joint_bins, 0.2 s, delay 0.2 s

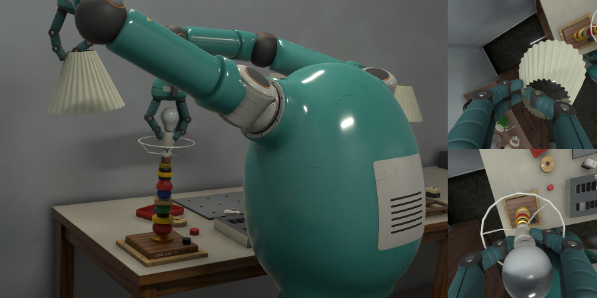R joints 117 15 -72 79 104 -92 -160, 369 150 308, 1 0 -100, -33 -94 0, 19, tips 0 -18 144, 12 18 146, -12 19 146. L joints 133 96 -86 97 -74 115 -100, 391 424 502, 13 17 -98, -61 -76 -21, 0, tips 0 8 145, 12 -6 147, -12 -6 147. Torso joints 473. Base. Camera -885 1181 601, 70 -69 -19, -69 -72 7

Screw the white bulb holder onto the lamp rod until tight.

127 128 128 130 127 129 129 9 128 128 128 128 128 128 128 128 128 128 128 128 128 128 128 128 0 128 128 128 128 128 128 128 128 128 128 128 128 128
